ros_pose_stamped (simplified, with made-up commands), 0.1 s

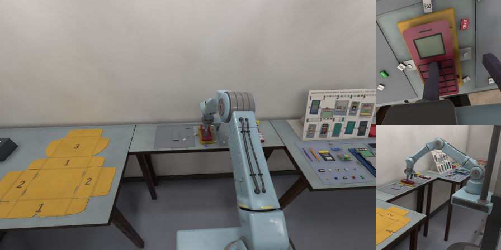R 718 30 848, 16 -4 -99, -1 -100 4, 61. Camera 21 181 1536, 73 -4 -68, -5 -100 0
pose: {position: {x: 0.7180, y: 0.0301, z: 0.8477}, orientation: {x: 0.996, y: -0.005, z: 0.083, w: 0.021}}
gripper: {position: 0.0613}

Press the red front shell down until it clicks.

pose: {position: {x: 0.7181, y: 0.0301, z: 0.8232}, orientation: {x: 0.997, y: -0.005, z: 0.080, w: 0.021}}
